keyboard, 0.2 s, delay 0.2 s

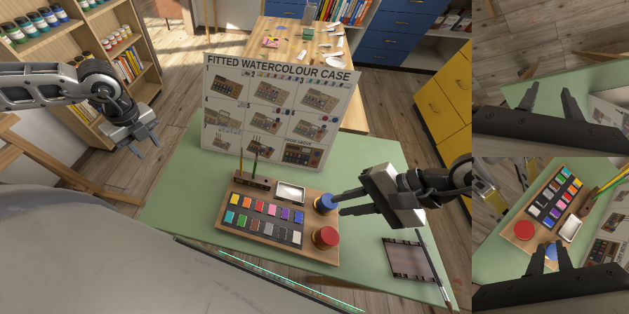R 245 397 134, -50 86 8, -48 -36 80, 22. L -249 397 296, 0 100 0, 64 0 76, 44. Base. Head 20 56. Camera 508, 0 83 56, 100 0 0

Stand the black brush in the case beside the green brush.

R> d36 f9 s21 i7 q6 l8
